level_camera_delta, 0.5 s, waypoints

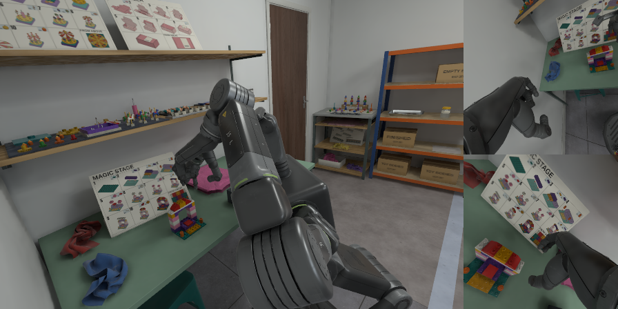R -242 466 931, -1 100 0, -77 0 64, 62, tips 15 7 124, 24 84 125, 7 85 125, -10 41 61, -22 40 55. L -104 245 491, 0 100 0, 98 0 -19, 28, tips 16 -17 106, 16 -77 107, 6 -44 74, -10 -40 66, -21 -39 60. Base. Camera 648, -3 34 94, 100 9 0

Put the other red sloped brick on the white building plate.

R516484530501500499510t501496500i500506500m500505500r500499505l501499505 L500500500500500500499t500501500i500499500m500500500l500500500 B500500500
